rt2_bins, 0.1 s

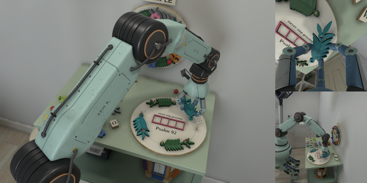R 492 -292 71, 0 0 -100, 27 -96 0, 52, tips 0 -35 146, 29 17 146, -29 17 146. Base. Camera -280 -272 812, 72 19 -67, 29 -96 4

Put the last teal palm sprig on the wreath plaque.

0 126 121 125 128 129 124 189 128 128 128 128 128 128 128 128 128 128 128 128
